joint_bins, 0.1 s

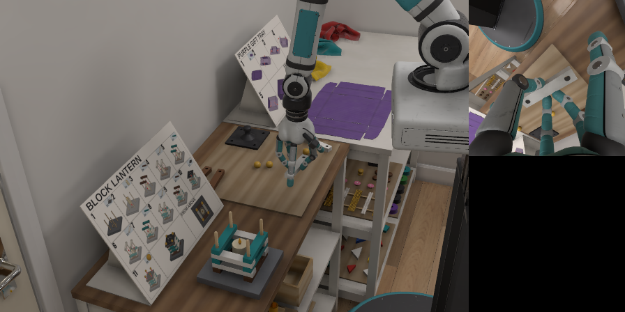R joints 2 37 134 -1 8 19, 408 -10 144, 1 0 -100, 94 -33 1, 21, tips 0 -20 147, 96 -31 142, 10 14 147, -10 14 147, -97 -31 142. Torso joints 865. Base. Camera 230 1394 1074, 21 -82 -54, -98 -21 -5

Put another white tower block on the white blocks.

121 123 126 131 136 146 10 128 128 128 128 128 128 128 128 128 128 128 128 128 128 128 128 128 128 128
